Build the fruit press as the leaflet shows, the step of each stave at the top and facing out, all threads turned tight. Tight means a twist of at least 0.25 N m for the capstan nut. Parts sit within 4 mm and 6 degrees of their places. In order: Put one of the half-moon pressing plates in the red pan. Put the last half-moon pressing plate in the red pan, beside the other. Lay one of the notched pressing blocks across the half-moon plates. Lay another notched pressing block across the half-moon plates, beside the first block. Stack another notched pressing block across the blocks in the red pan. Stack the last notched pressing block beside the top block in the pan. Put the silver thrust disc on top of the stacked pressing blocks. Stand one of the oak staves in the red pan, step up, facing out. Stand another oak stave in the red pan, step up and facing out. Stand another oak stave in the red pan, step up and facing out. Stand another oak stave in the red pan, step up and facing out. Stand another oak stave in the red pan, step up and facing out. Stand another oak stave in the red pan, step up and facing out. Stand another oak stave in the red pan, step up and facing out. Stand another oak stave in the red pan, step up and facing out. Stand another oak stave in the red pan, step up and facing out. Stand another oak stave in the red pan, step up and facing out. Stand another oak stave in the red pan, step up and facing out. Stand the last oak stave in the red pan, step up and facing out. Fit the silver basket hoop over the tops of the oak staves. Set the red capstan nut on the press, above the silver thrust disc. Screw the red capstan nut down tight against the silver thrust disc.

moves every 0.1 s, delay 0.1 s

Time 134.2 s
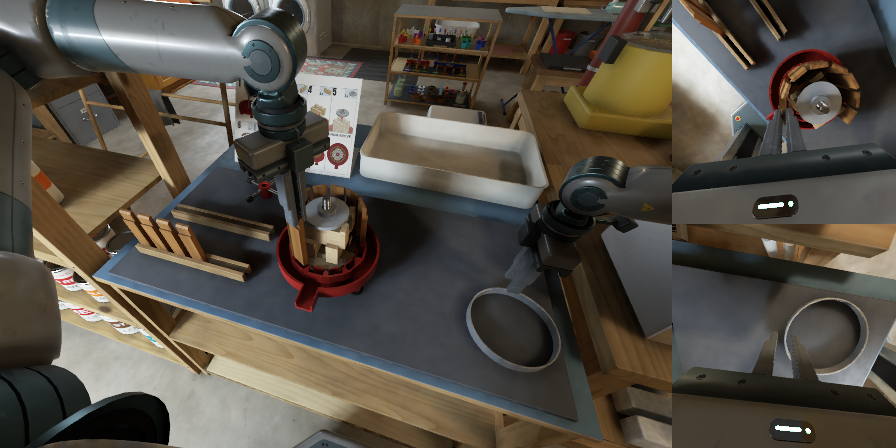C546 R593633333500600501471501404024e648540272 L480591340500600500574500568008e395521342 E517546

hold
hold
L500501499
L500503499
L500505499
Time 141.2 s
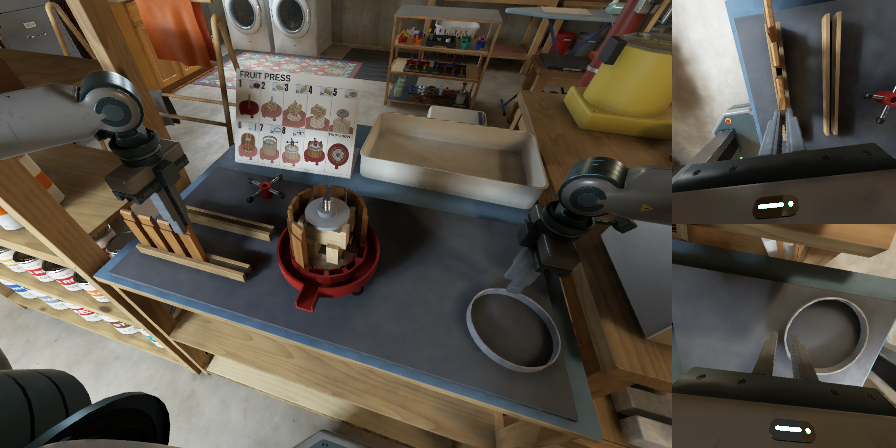C546 R593633333500600501471501404024e648540272 L417610353500600500529500596008e349546302 E517546

L518462491e510482513
L531463486
L546466481
L556470476
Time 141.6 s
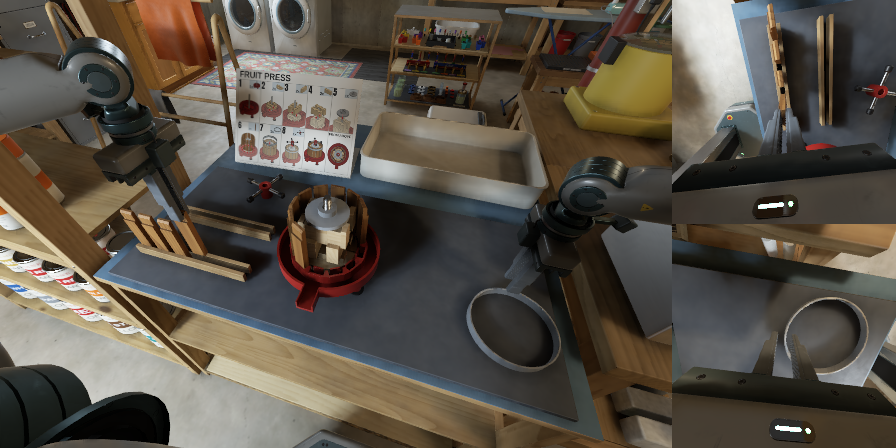C546 R593633333500600501471501404024e648540272 L423597351500600500529500596008e352540307 E517546

L563474473500500500500
L566478472
L568481471e545466543
L569483471e550465543
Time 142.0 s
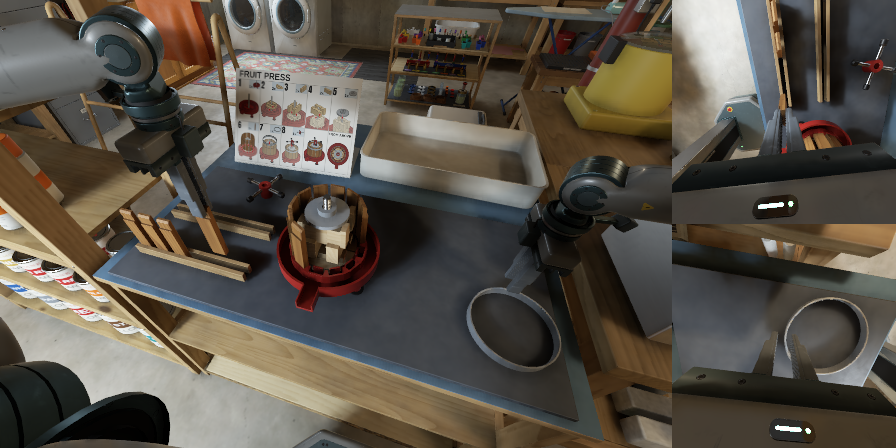C546 R593633333500600501471501404024e648540272 L439590345500600501529500596008e360533316 E517546

L569486470e556464542
L570489471500501499500e561467541
L570494472e566469539
L569500475e569474537
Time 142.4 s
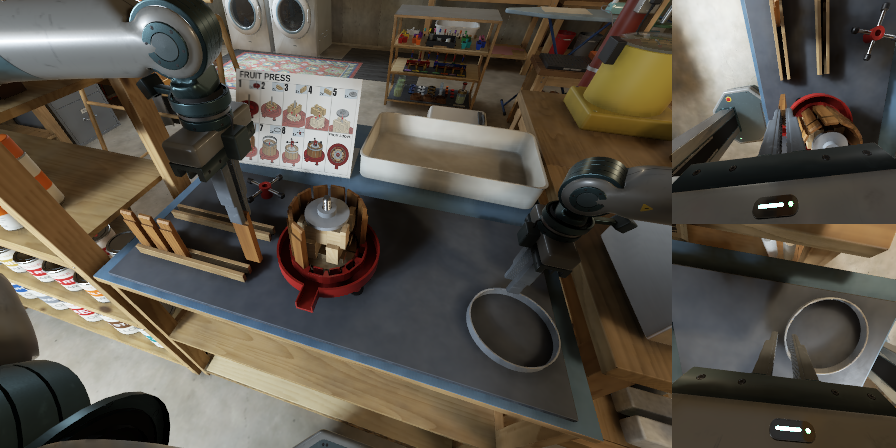C546 R593633333500600501471501404024e648540272 L462586335500600501529499596008e381520332 E517546

L563506482e565482533
L555511492e558491528
L543514505
L532514514
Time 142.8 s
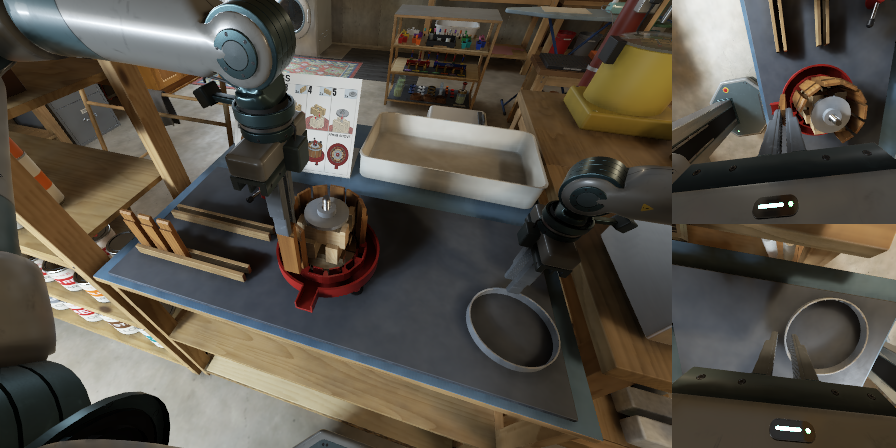C546 R593633333500600501471501404024e647540272 L481587330500600500529500596008e399514341 E517546

L520511515
hold
hold
hold
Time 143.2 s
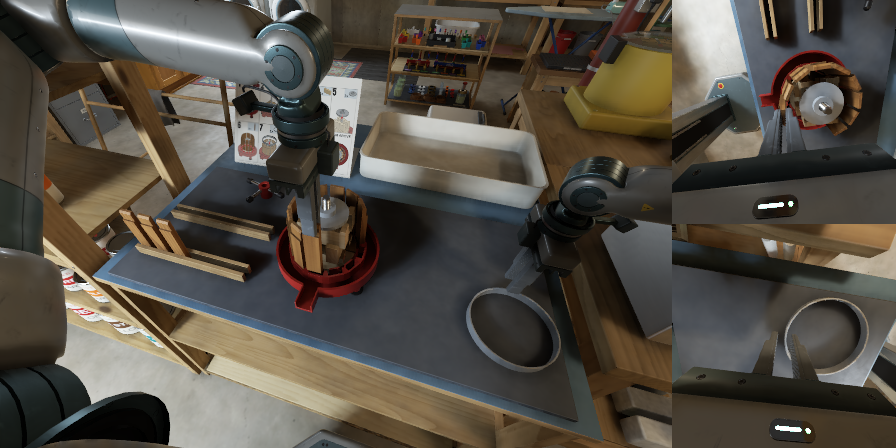C546 R593633333500600501471501404024e648540272 L488591334500600500529500596008e404516344 E517546

hold
hold
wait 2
L499499499
L498499499
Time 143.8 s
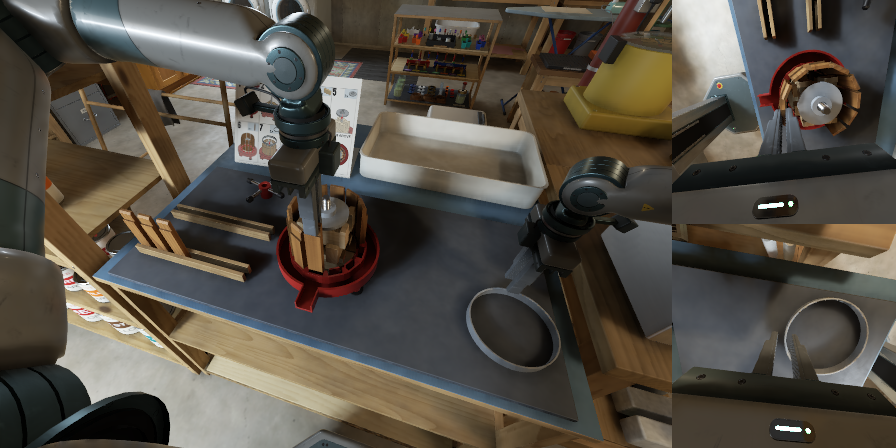C546 R593633333500600501471501404024e648540272 L488591335500600500529500596008e404516344 E517546

hold
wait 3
L500500499
L500503500
L500505500499500500500
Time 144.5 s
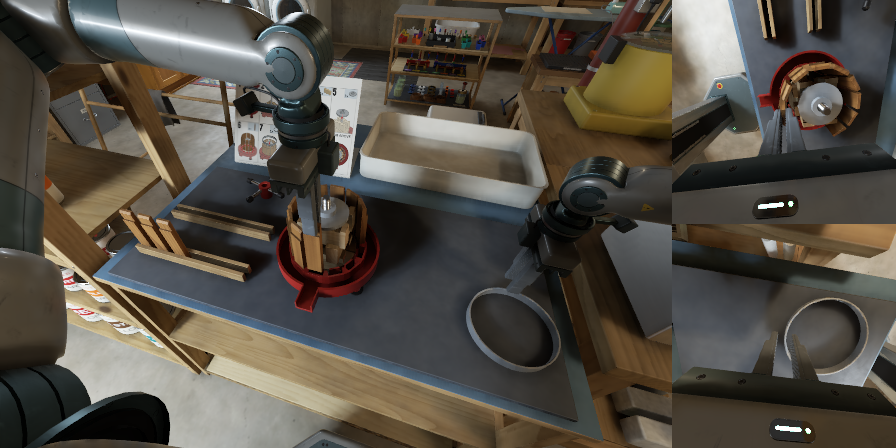C546 R593633333500600501471501404024e648540272 L488591335500600500529499596008e404516344 E517546

L500506500
L500507500
L500507499
L500507499
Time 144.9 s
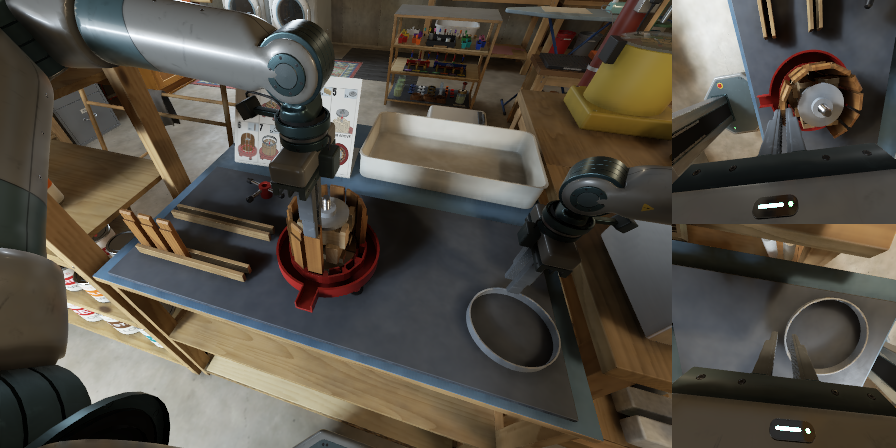C546 R593633333500600501471501404024e648540272 L488593335500600499529500596008e404518345 E517546

L500507499
L500507499
L499508499
L499507499
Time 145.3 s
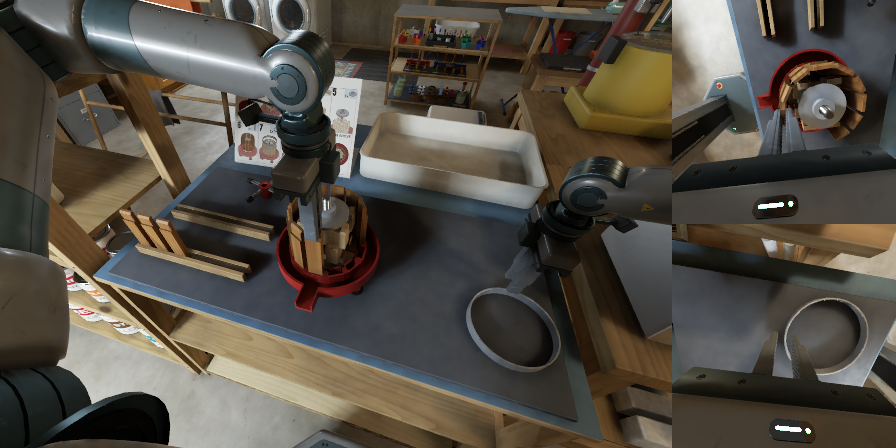C546 R593633333500600501471501404024e648540272 L488595335500600499529500596008e404519345 E517546

L499507499
L499507499
L499506499
L499504499
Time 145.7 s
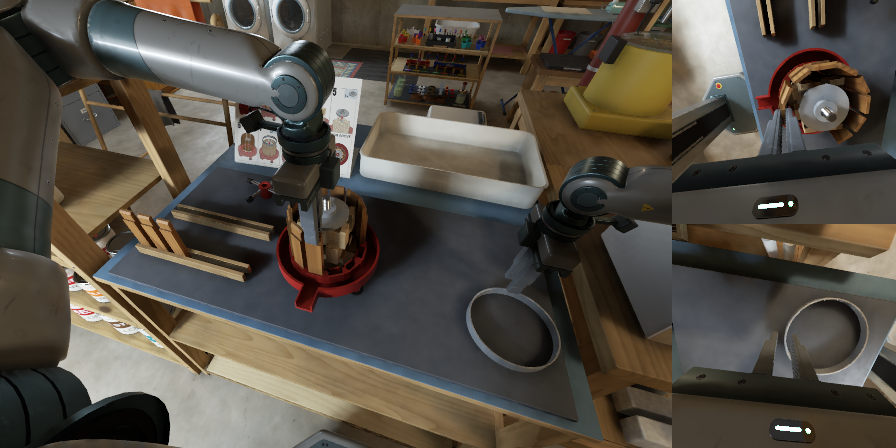C546 R593633333500600501471501404024e648540272 L488598335500600499529500596008e404521346 E517546

hold
hold
hold
L500500499500500500510
L500500499500500500508
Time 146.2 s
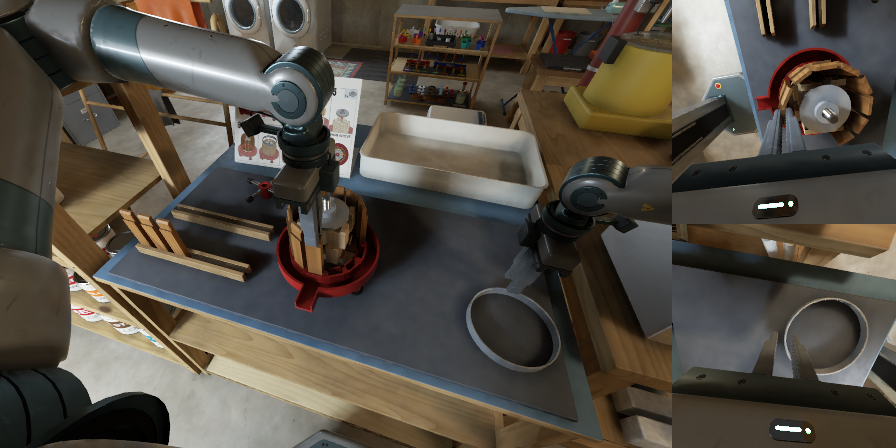C546 R593633333500600501471501404024e648540272 L488599335501600499529500596008e404521346 E517546

hold
hold
L499494499
L499483499
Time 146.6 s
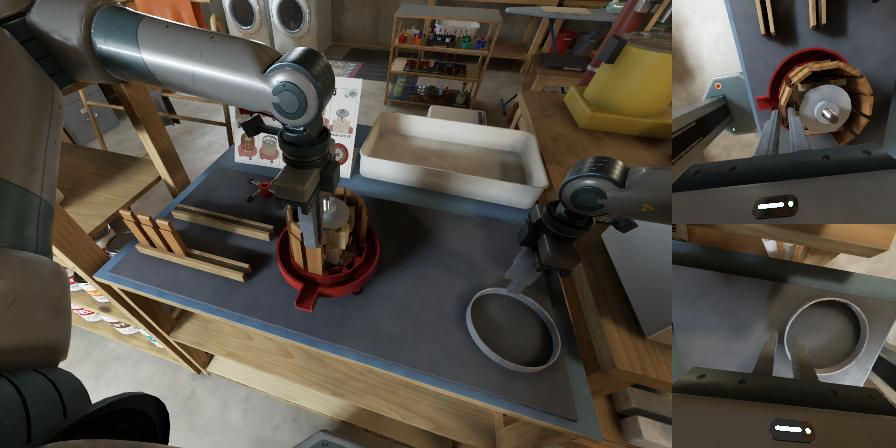C546 R593633333500600501471501404024e648540272 L488599335500600499529501596016e404521346 E517546

L494473500e494485492
L486468503
L472471507
L455479511
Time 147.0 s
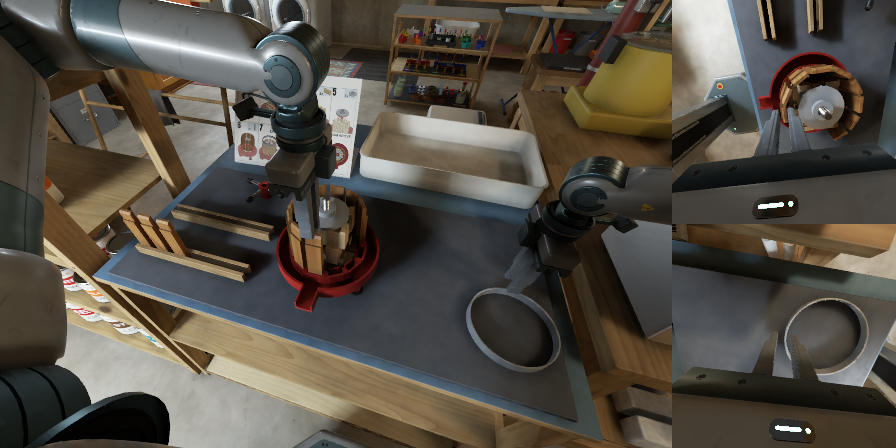C546 R593633333500600501471501404024e647540272 L486592336500600500529500596016e402518344 E517546

L440489516
L430499518e435521467
L426507519500500501500e433525463
L424512518
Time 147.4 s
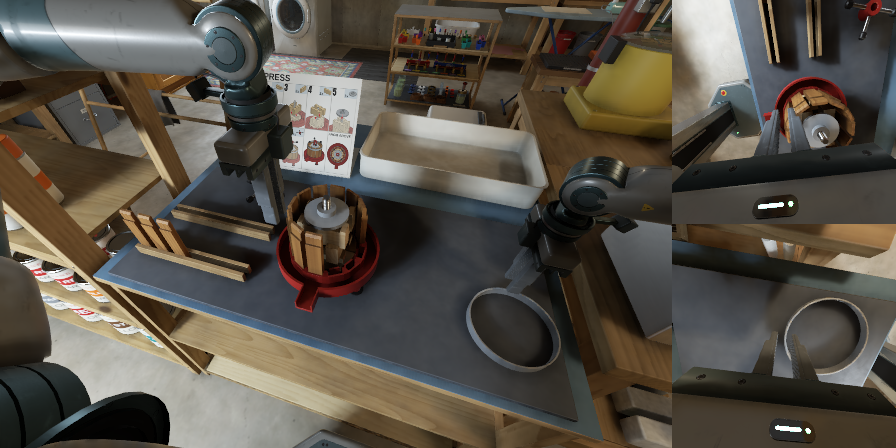C546 R593633333500600501471501404024e648540272 L469588341501600499529500596016e386520336 E517546

L424516518
L424518518
L424519518501500501513
L425520518
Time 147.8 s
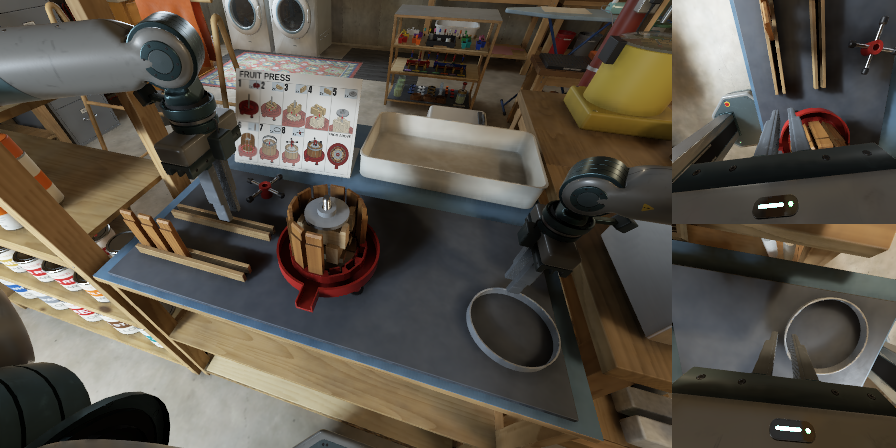C546 R593633333500600501471501404024e648540272 L443594348501600499529501596016e362533320 E517546

L425520518501499501500
L425520519
L426518518
L430517517
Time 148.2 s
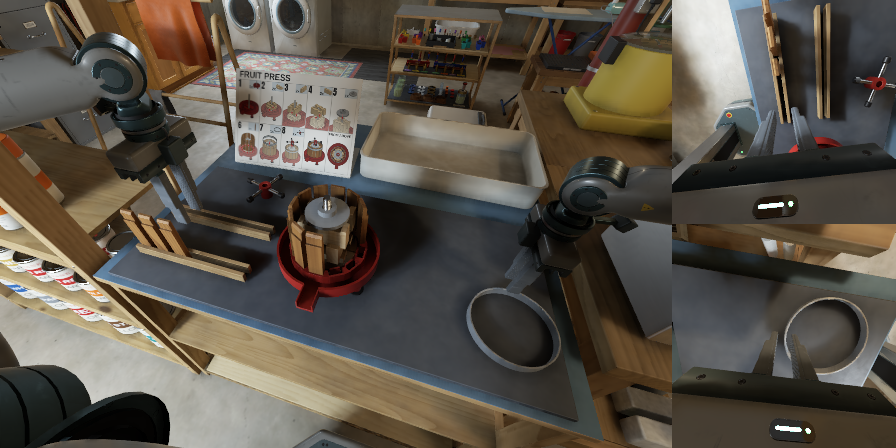C546 R593633333500600501471501404024e648540272 L420601354501600499529500596029e350543305 E517546

L442514514
L462509509
hold
hold
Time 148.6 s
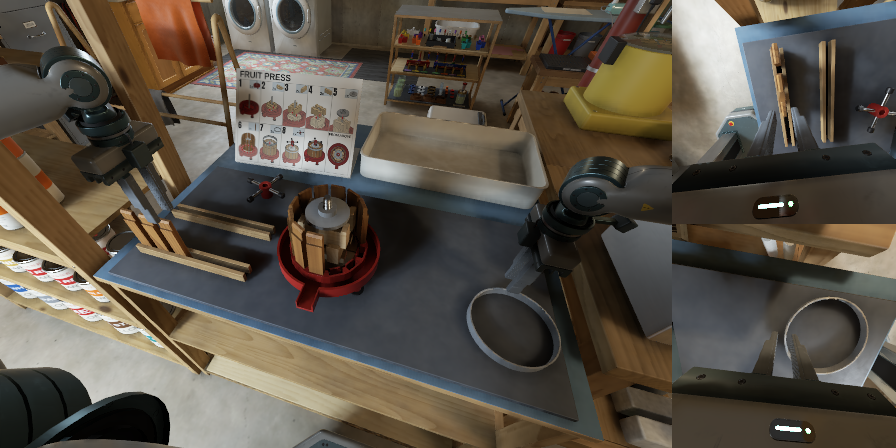C546 R593633333500600501471501404024e648540272 L405604357501600500529500596029e346547297 E517546

hold
hold
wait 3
L502498499
hold
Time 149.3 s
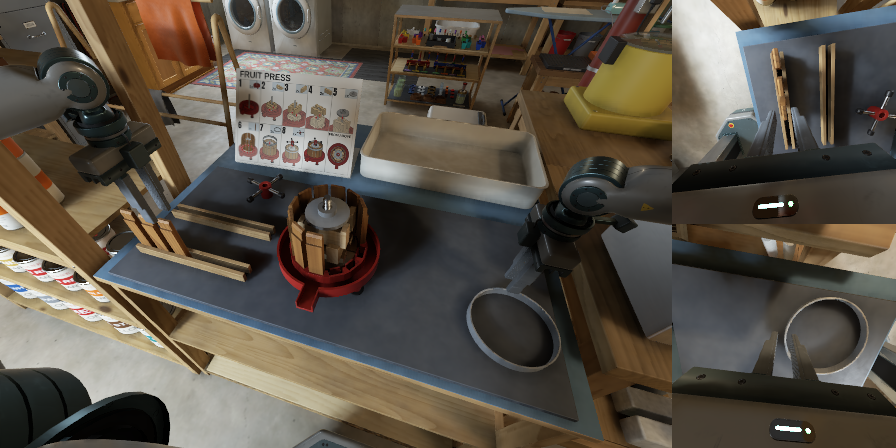C546 R593633333500600501471501404024e648540272 L405604357500600500529500596029e346548297 E517546

hold
hold
hold
L501506498
L502514498
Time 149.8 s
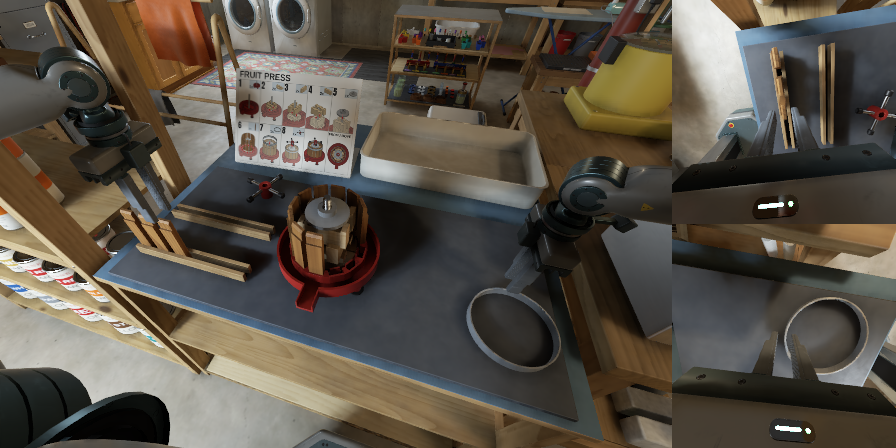C546 R593633333500600501471501404024e648540272 L405604358500600500529500596029e346547297 E517546

L502521497
L501522498
L501516498
hold
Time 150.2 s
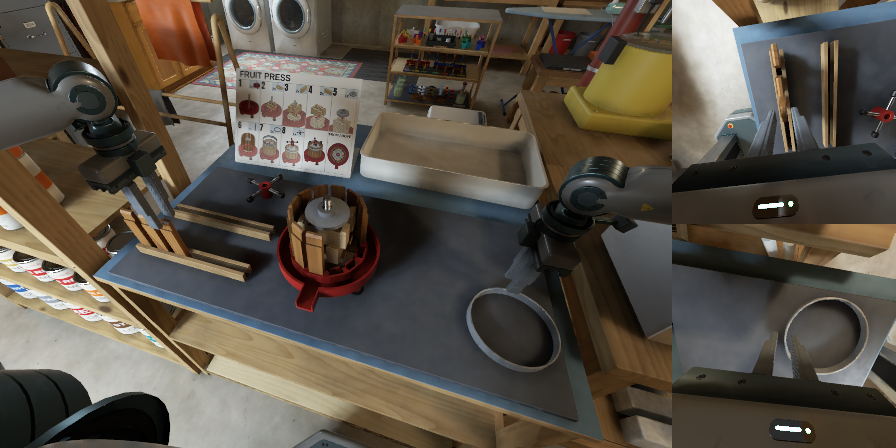C546 R593633333500600501471501404024e648540272 L405610357500600500529500596029e346549297 E517546

hold
hold
hold
L500499499500500500471
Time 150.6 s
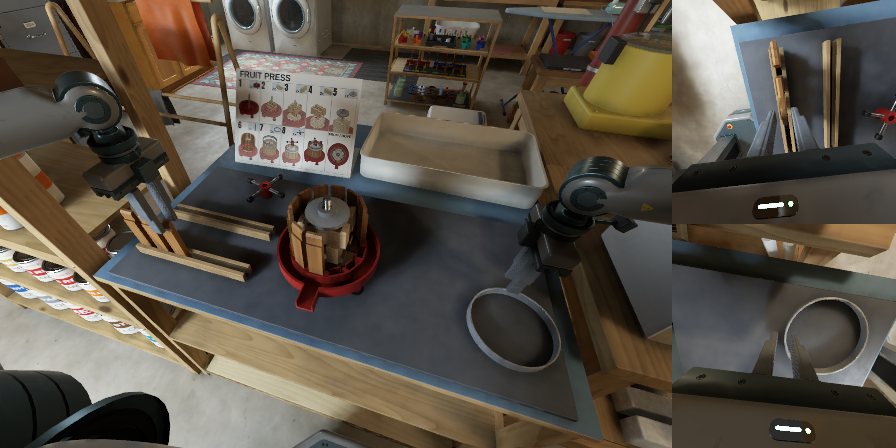C546 R593633333500600501471501404024e648540272 L405612357500600500529500596029e346549297 E517546

hold
hold
hold
L501493499
L501483499
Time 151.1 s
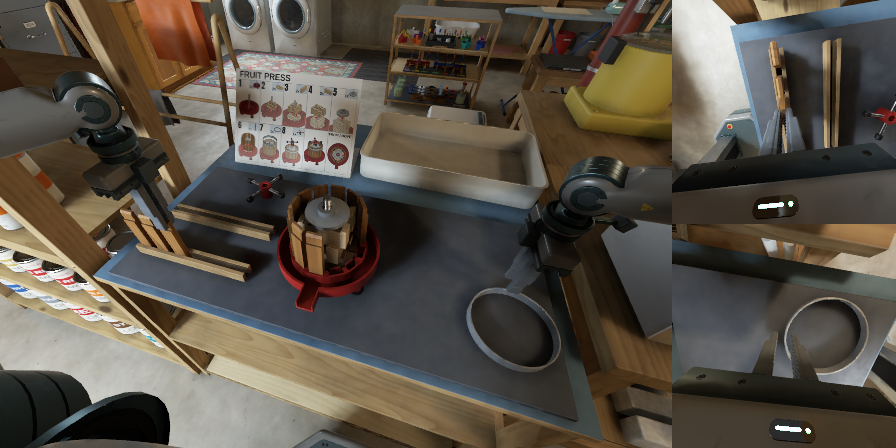C546 R593633333500600501471501404024e648540272 L405612357500600500529500596008e346549297 E517546

L502472499e503491503
L504464498
L511461495
L523461491
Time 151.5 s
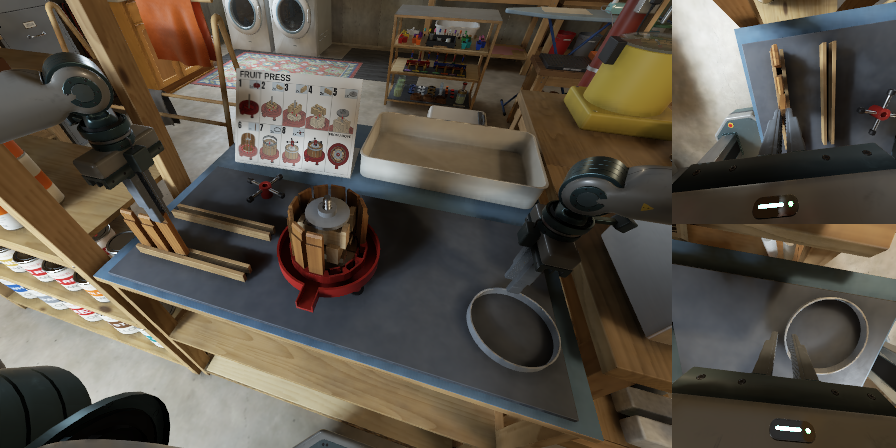C546 R593633333500600501471501404024e648540272 L406604357500600500529500596008e346547297 E517546

L537463486
L550466482
L559470478
L564474475e526472536
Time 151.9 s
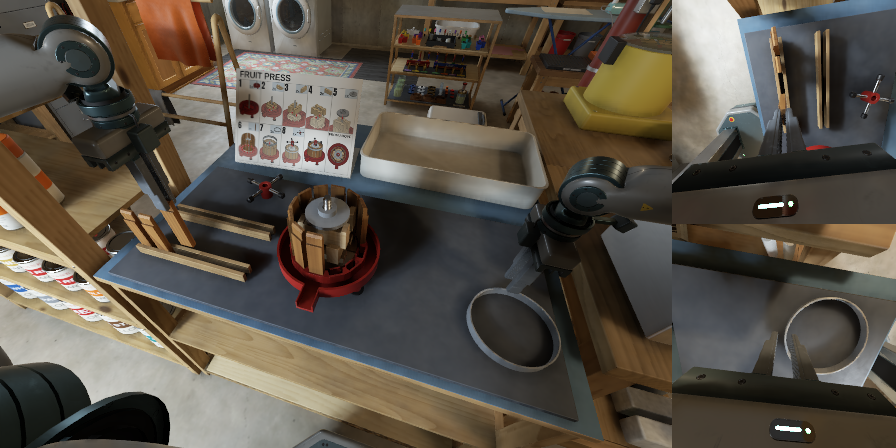C546 R593633333500600501471501404024e648540272 L417594353500600500529500596008e349543302 E517546

L566477472500498500500e531468538
L566479471500494500500e534466538
L566480469500490499500e539465538
L566481468500487499500e543464538
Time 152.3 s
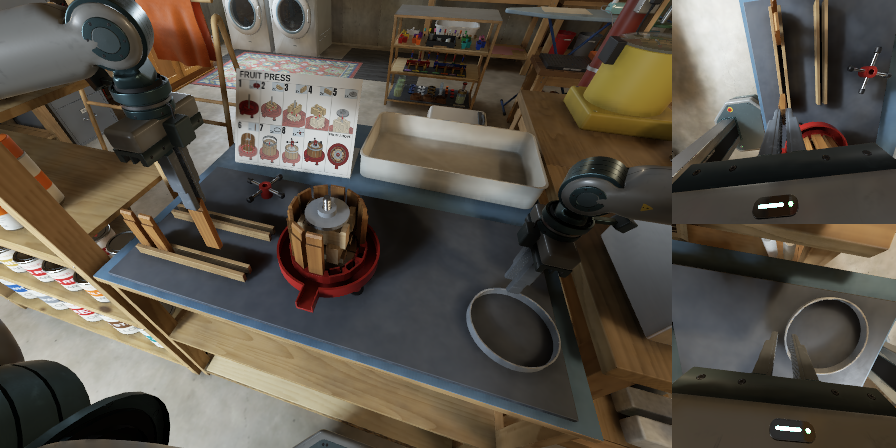C546 R593633333500600501471501404024e648540272 L439586344499600501524499597008e360531316 E517546

L566483467500486499500e547463537
L567485466499485499500e553462537
L567489467499485499500e558463536
L568493468499485499500e563463534
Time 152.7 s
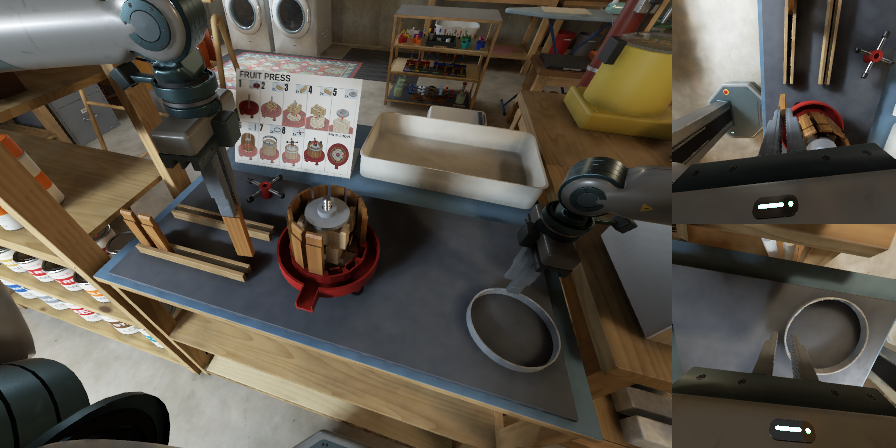C546 R593633333500600501471501404024e648540272 L457582336499600501511499599008e371522325 E517546

L569498469500485499500
L570503471500485499500
L568508477500485499500
L564513485499486499500
